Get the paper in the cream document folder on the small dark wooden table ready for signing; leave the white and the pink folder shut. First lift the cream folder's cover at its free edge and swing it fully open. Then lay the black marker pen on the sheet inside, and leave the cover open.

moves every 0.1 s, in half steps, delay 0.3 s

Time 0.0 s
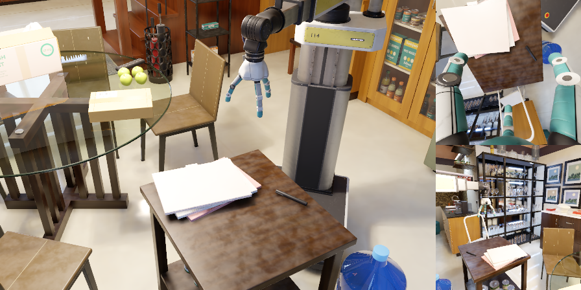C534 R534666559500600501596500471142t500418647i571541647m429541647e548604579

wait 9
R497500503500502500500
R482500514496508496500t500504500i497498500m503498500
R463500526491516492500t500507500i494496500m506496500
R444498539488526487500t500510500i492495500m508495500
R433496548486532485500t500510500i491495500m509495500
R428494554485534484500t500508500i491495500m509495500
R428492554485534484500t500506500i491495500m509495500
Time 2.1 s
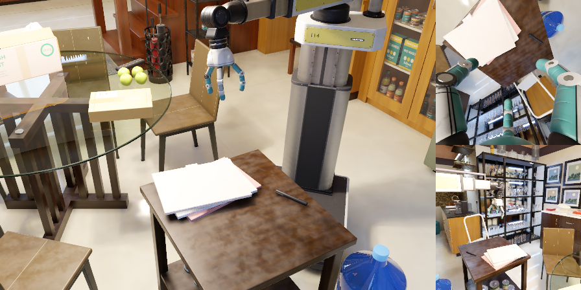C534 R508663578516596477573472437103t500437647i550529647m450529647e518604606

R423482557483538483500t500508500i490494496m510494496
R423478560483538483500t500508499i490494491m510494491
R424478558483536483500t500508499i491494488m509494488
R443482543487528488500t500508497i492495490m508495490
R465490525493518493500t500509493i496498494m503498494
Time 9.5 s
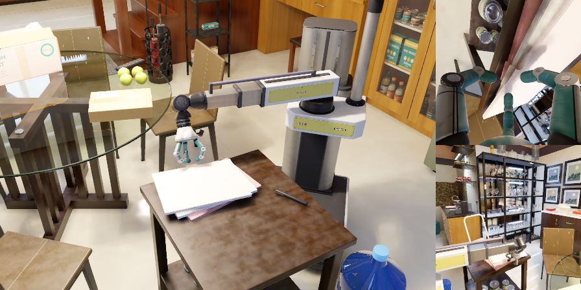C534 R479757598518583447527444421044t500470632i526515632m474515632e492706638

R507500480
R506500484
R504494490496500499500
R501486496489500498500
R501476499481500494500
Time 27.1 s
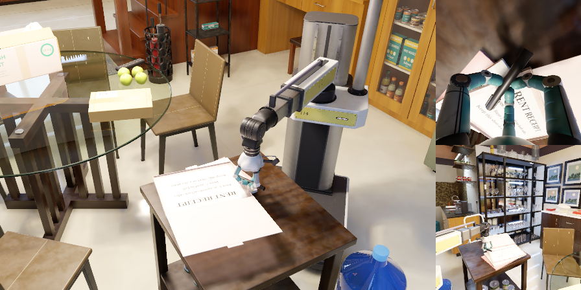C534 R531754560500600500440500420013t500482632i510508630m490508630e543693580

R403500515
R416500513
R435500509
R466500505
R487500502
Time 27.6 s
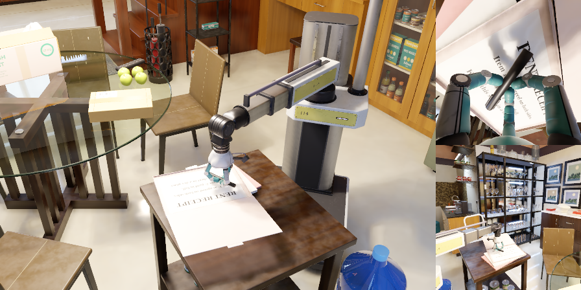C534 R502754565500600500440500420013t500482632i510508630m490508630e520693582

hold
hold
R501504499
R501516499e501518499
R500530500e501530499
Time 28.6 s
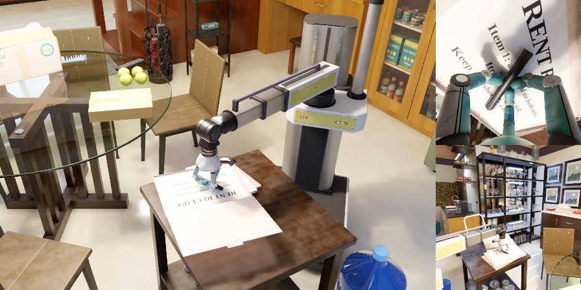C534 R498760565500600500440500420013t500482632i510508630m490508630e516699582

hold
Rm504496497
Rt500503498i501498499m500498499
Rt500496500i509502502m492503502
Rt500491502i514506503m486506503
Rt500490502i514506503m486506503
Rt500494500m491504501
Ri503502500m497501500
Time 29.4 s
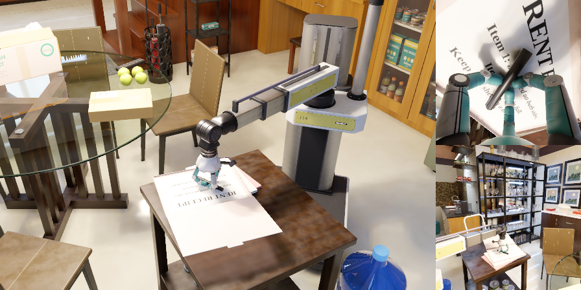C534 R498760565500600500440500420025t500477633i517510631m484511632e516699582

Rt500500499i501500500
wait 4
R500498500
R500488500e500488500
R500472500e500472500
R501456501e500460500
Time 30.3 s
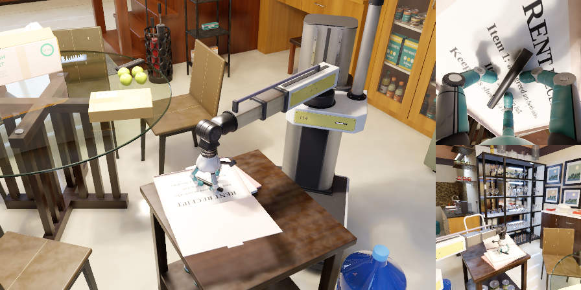C534 R498760565500600500440500420041t500471633i525514633m476514633e516699582

R501444501e500454500
R500442500e500454500
R499442499e499456499
R500442500e499456499
R500444500e500456500
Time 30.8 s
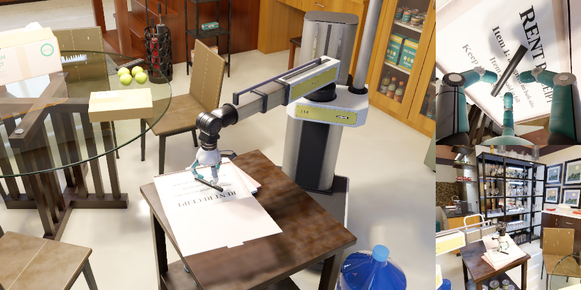C534 R498750565500600500440500420041t500471633i525514633m476514633e516688582

R500442500e500456500
R500442500e499456499
R500442500e500456500
R500450500e500456500
R500464500e499464499
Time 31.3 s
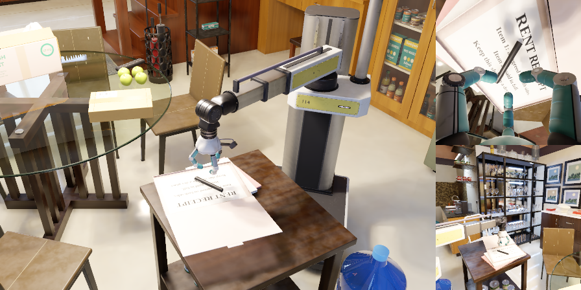C534 R498737565500600500440500420041t500471633i525514633m476514633e516676582

hold
R500498500
hold
hold
hold
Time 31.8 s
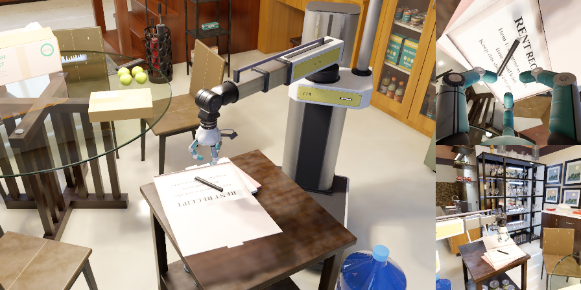C534 R498730565500600500440500420041t500471633i525514633m476514633e516669582

hold
hold
hold
hold
hold
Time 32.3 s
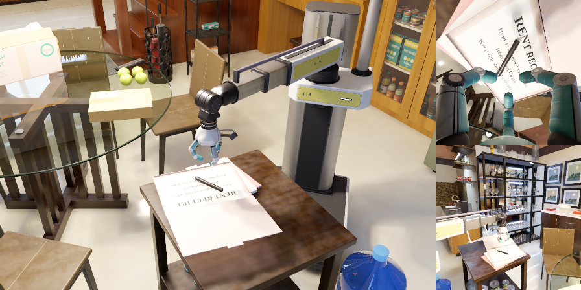C534 R498730565500600500440500420041t500471633i525514633m476514633e516669582

hold
hold
hold
hold
hold
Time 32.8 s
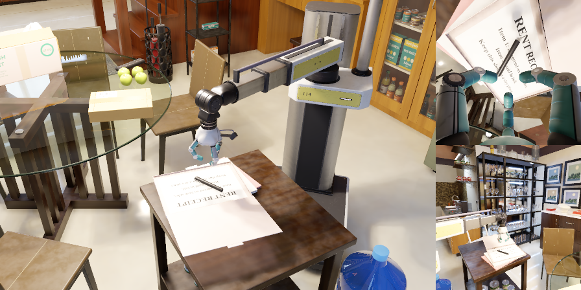C534 R498730565500600500440500420041t500471633i525514633m476514633e516669582

done
